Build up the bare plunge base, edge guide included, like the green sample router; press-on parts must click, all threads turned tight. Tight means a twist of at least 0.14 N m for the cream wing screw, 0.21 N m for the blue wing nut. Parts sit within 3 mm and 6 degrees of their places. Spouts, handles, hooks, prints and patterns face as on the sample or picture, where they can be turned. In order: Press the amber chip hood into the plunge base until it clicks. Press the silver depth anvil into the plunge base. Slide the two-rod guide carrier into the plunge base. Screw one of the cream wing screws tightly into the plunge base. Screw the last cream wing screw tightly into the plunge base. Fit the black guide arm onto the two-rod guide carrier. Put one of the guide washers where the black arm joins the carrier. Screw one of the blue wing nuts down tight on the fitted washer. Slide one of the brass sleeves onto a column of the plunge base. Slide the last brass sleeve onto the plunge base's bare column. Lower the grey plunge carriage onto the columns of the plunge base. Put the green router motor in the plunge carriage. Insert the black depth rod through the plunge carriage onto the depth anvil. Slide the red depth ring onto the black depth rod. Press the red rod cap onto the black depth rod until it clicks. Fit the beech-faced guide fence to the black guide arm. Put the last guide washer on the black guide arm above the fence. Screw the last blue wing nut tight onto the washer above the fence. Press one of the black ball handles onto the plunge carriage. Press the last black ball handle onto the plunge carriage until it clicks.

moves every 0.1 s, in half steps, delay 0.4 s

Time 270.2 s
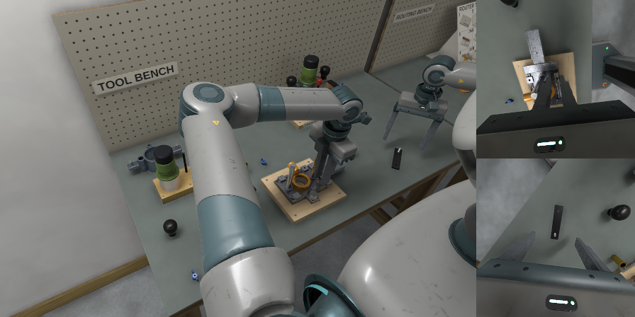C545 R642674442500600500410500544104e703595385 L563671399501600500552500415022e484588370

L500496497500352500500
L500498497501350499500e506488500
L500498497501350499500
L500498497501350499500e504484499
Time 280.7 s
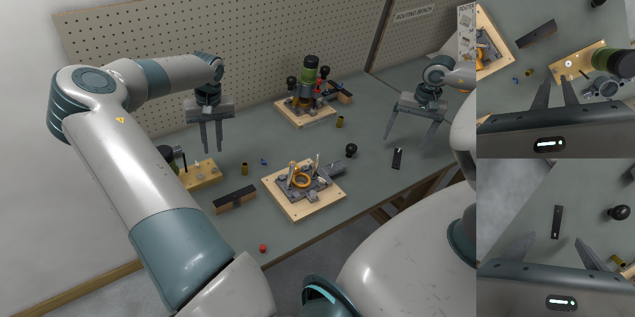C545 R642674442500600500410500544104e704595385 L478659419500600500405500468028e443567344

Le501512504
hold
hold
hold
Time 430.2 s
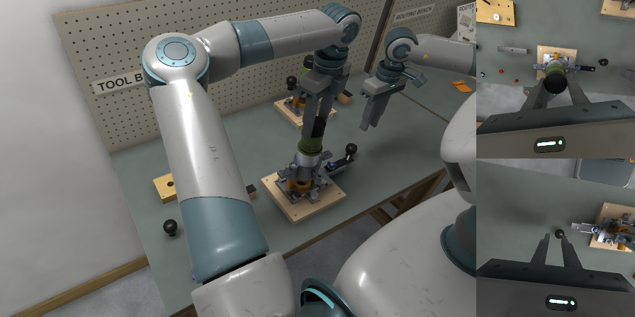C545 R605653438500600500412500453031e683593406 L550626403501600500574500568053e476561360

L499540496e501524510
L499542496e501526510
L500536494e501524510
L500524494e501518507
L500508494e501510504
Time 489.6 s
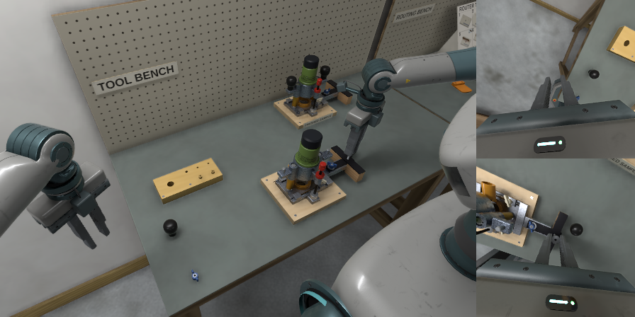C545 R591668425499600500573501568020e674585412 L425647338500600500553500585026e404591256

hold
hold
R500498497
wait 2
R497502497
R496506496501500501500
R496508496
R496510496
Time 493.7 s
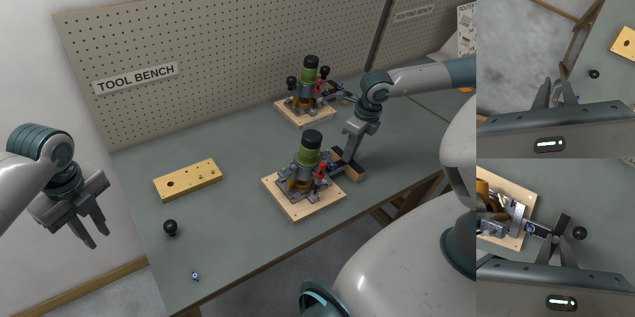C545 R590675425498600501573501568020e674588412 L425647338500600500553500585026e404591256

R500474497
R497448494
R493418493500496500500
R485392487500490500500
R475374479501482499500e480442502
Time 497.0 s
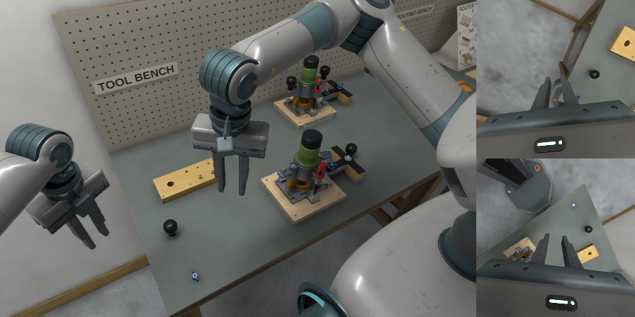C545 R494627350500600500401500513032e558560404 L424647338500600500553500585026e404591256

R447624454501460501500
R458630463501468501500
R469628472500476503500
R480618481500484503500
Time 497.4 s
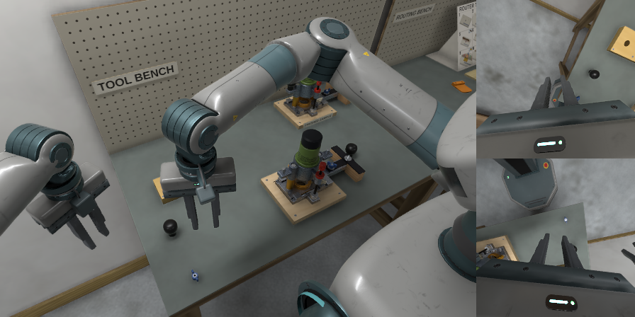C545 R482642341501600500401501486032e546569399 L424647338500600500553500585026e404591256

R488600490
R496576493
R500552497499498501500
R501528499
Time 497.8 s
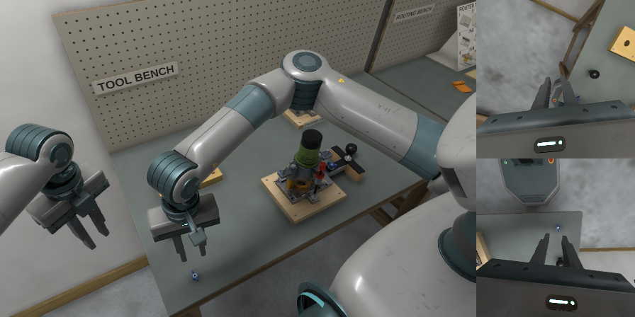C545 R474663335501600500405501468032e536583393 L424647338500600500553500585026e404590256

R503512500
hold
hold
hold
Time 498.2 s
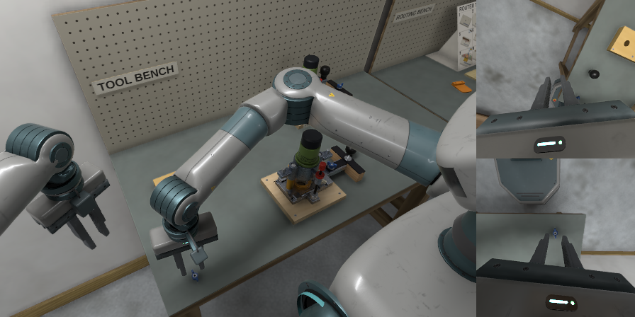C545 R473676334500600500406500465032e534593391 L424647338500600500553500585026e404590256

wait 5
R506510497500502500500
R507522496
R509536495501504501500
R506542495
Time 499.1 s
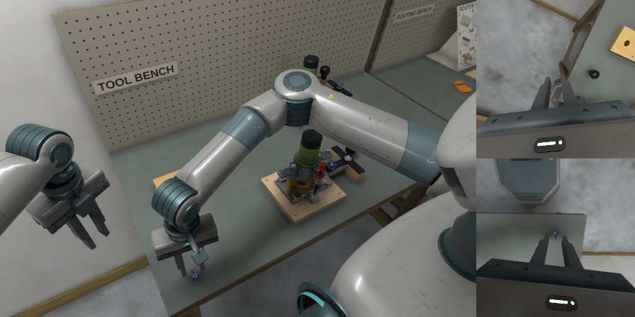C545 R473677334500600500406500465032e534593392 L424647338500600500553500585026e404590256

R504538496
R503530497
hold
hold
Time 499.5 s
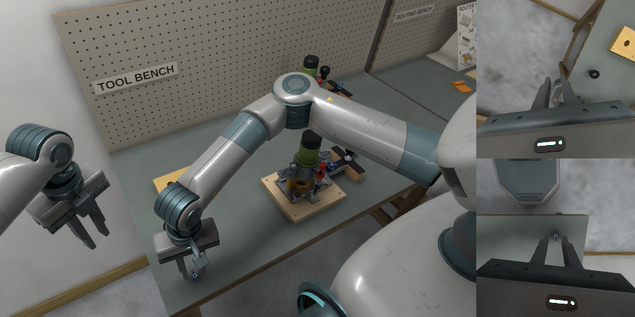C545 R474682333500600500406500467032e533596392 L424647338500600500553500585026e404590256

hold
R503500500
hold
hold
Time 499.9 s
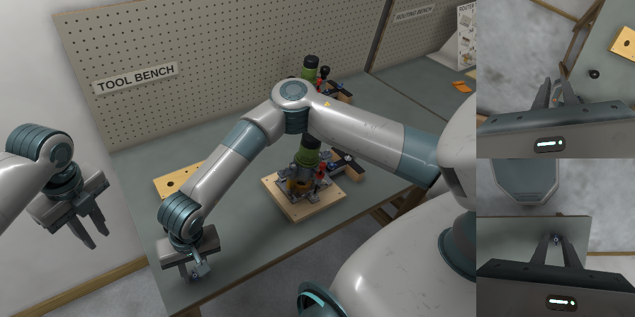C545 R474686333500600500406500467032e533599391 L424647338500600500553500585026e404590256

hold
R501498499500500500468
hold
hold
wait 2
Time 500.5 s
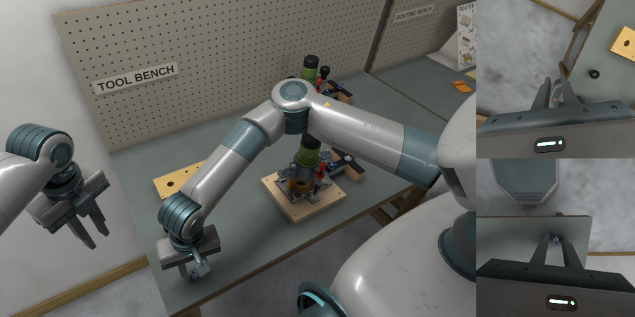C545 R474686333500600500406500467029e533599391 L424647338500600500553500585026e404590256

hold
R504480499
R506458500
R510426505
R517402509500498500500
R525382518500494500500e526422519
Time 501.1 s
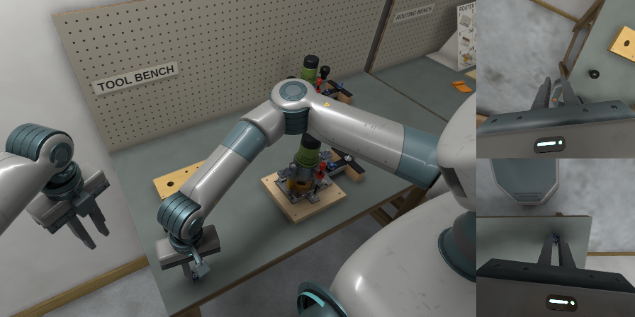C545 R474686333500600500406500467014e533599391 L424647338500600500553500585026e404590256

R537374525501492499500e536420527
R550372533500488497500e548420534
R562378543500486497500
R570386552499484499500
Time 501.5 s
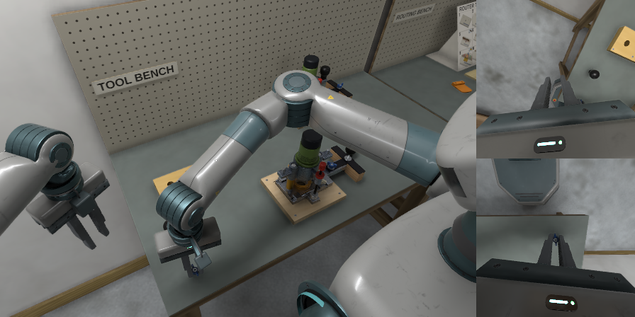C545 R475676334499600500406500467014e534593393 L424647338500600500553500585026e404590256

R578396558500484500500
R587406564500482500500
R594414569501480499500
R599424572500478497500
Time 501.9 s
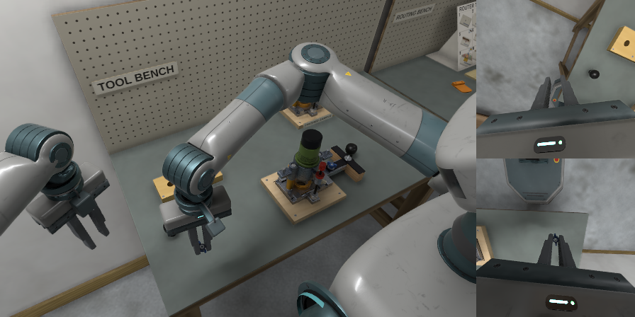C545 R481656339500600501408500461014e542580398 L424647338500600500553500585026e404591256

R602432575500478497500
R605440578500476497500e614482555
R607448581501476499500e618488551
R609456582501476499500e627492549
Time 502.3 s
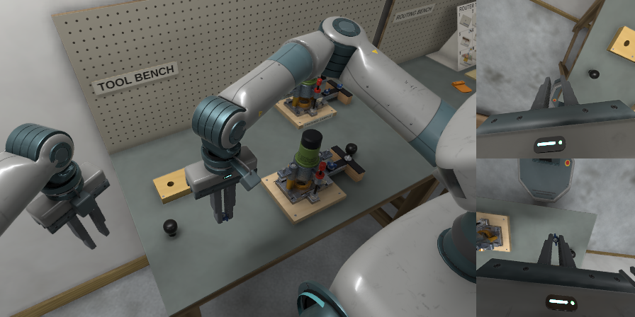C545 R496639351499600500413499451014e561570410 L424647338500600500553500585026e404591256

R610462583501476499500
R612468582499476499500
R613472584499474499500
R613478584500474497500
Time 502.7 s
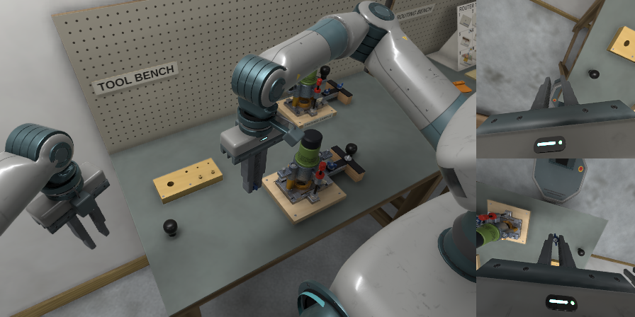C545 R513629363499600501420500440014e581567419 L424647338500600500553500585026e404591256

R614484585501474499500e636526521
R614490585501476499500e638530514
R614494585501476499500e647518503
R614500585501474499500e648514491
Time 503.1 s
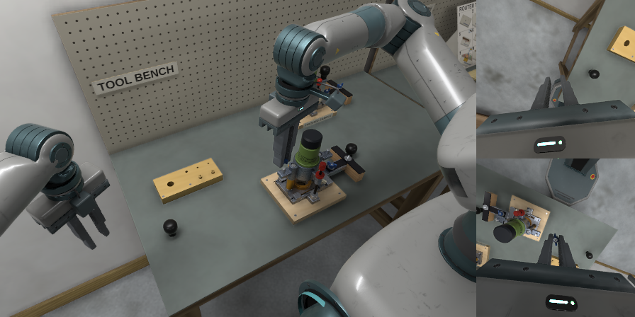C545 R528624375499600500428499430014e597568424 L425647338500600500553500585026e404591256

R614506585501474499500e645522486
R613514584500474500500e638536481
R613520584500476500500e631546477
R610530583501476499500e626554474
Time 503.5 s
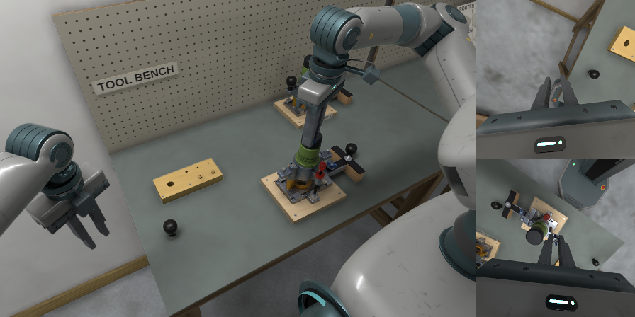C545 R546622390499600500439500421014e621573427 L424647338500600500553500585026e404591256

R609538582501476499500e617554468
R606550579501476499500e608554463
R599562575501478499500
R588582566501480499500
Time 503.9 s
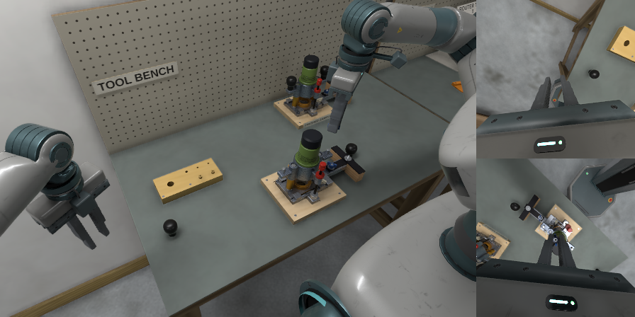C545 R567625405499600500453499412014e650580423 L425647338500600500553500585026e404591256

R572600554501484499500
R548618534
R526624517
R510618505
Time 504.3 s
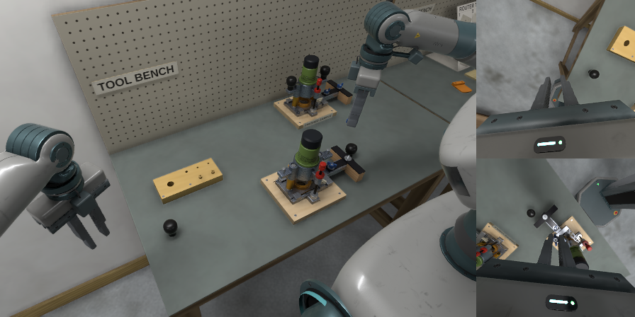C545 R583633418499600500464500407014e668589416 L425647338500600500553500585026e404591256

R503604500501498501500e509536495
R501580499
R501560499
R501534499
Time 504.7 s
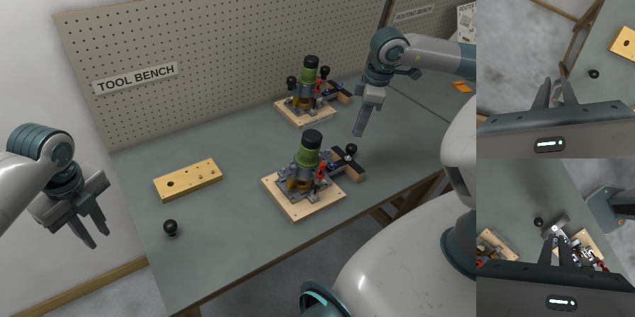C545 R591652424500600500470500405014e674598413 L425647338500600500553500585026e404591256

R501516499
hold
hold
hold
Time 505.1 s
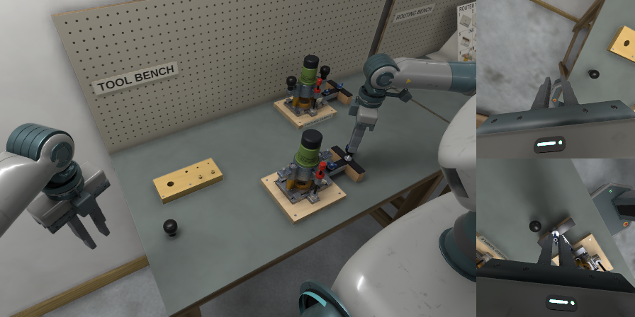C545 R591666424500600500470500404014e675602412 L425647338500600500553500585026e404591256

hold
hold
R500498497
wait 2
R499502499
R499506499
R499510499
R499512499
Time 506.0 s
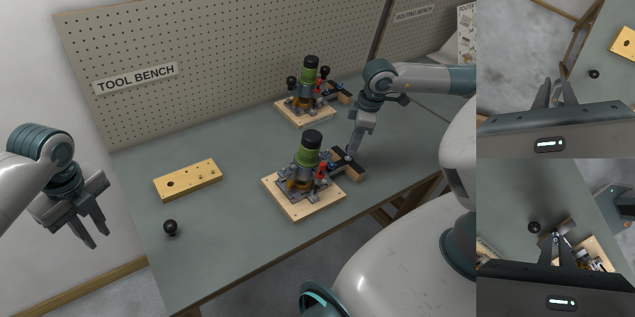C545 R591667424500600500470500404014e675602412 L425647338500600500553500585026e404591256

R500512500
R500512500
R500512500
R501512499
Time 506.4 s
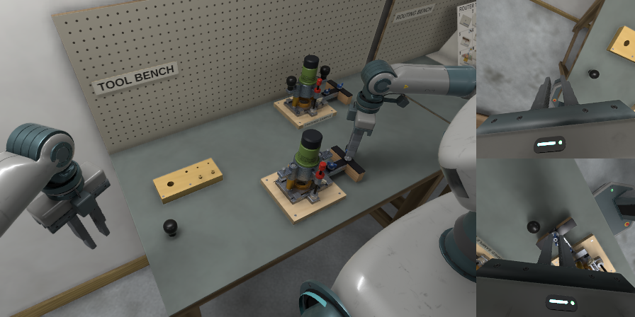C545 R591668424500600500470500404014e675603412 L425647338500600500553500585026e404591256

R501498499
hold
hold
hold
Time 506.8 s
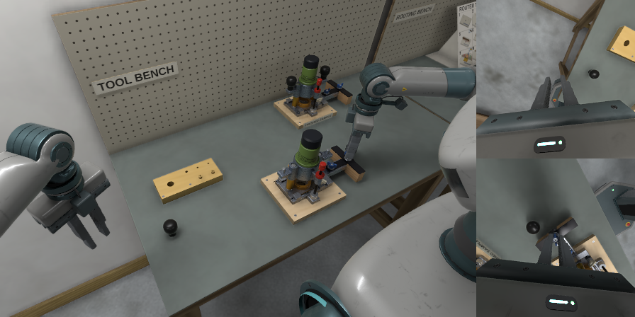C545 R591670425500600500470500404014e675604413 L425647338500600500553500585026e404591256

hold
hold
hold
hold
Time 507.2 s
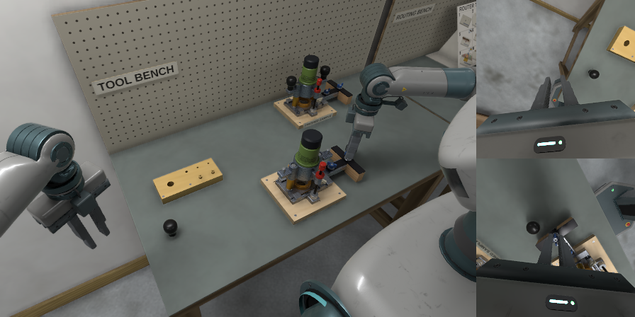C545 R591670425500600500470500404014e675604412 L425647338500600500553500585026e404591256

R501496499
hold
R501500499
R501506499
R501510499
R501512499
R501496499
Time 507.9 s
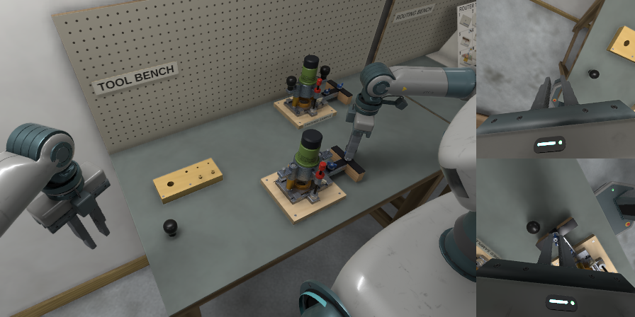C545 R590670425500600500470500404014e675604412 L425647338500600500553500585026e404591256

hold
hold
hold
hold
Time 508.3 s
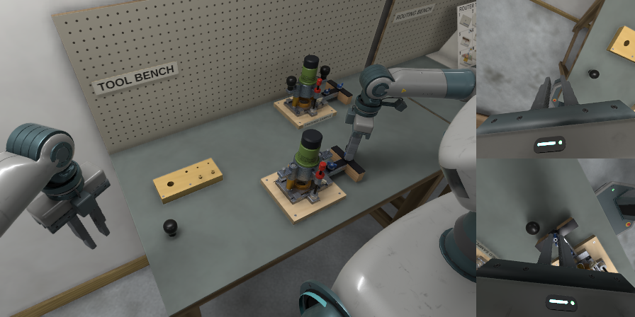C545 R591672425500600500470500404014e675604412 L425647338500600500553500585026e404591256

hold
R501486499
R501472499
R501454499
R501446499
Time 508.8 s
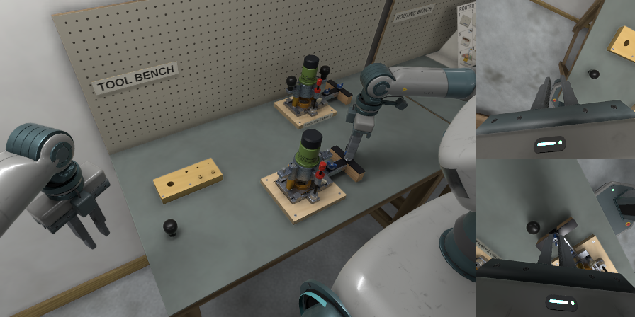C545 R591670425500600500470500404014e675604412 L425647338500600500553500585026e404591256

R499448499
R500458497499500499500
R500474497
R501486499
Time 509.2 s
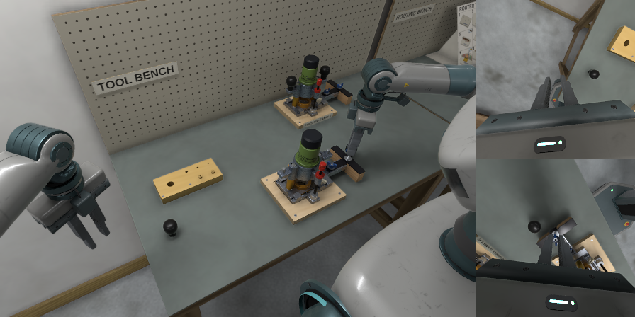C545 R591666425499600500470500404014e675603412 L425647338500600500553500585026e404591256

hold
hold
hold
R501508499
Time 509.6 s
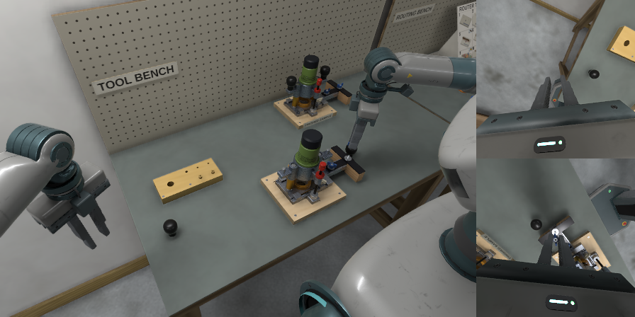C545 R590659425500600500470500404014e674600413 L425647338500600500553500585026e404591256

R501520499
R501534499
R501542499503500500500
R501540499
R503532497
R503520497
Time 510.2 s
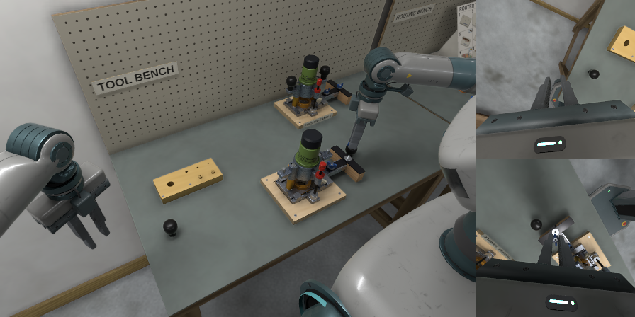C545 R591660425500600500470500404014e674601413 L425647338500600500553500585026e404591256

hold
R501502499
hold
hold
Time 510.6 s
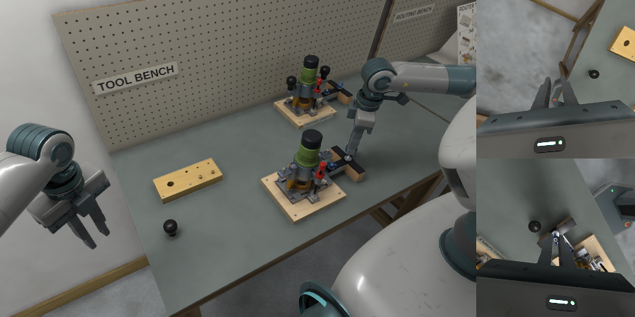C545 R591667425500600501470501404014e675604413 L425647338500600500553500585026e404591256

R501500499499500501500
R500506497
R500510497
R501512499
R501510499
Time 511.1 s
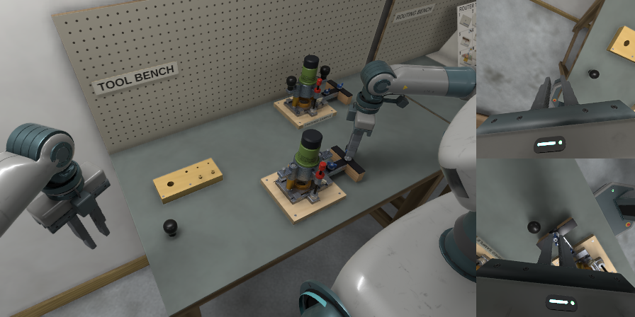C545 R591668425500600501470501404014e675604413 L425647338500600500553500585026e404591256

R501510499
R501510499
R501510499
R501508499
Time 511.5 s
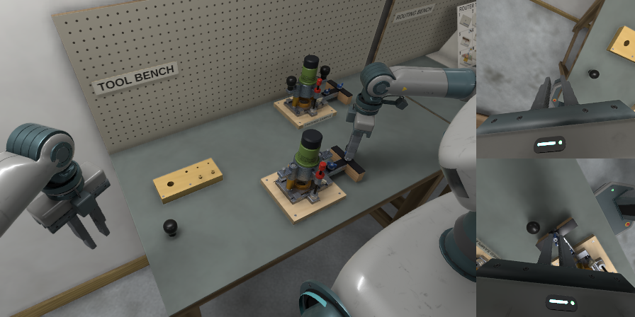C545 R591670425500600500470500404014e675605412 L425647338500600500553500585026e404591256

hold
hold
hold
R500500497499546499500e496496504
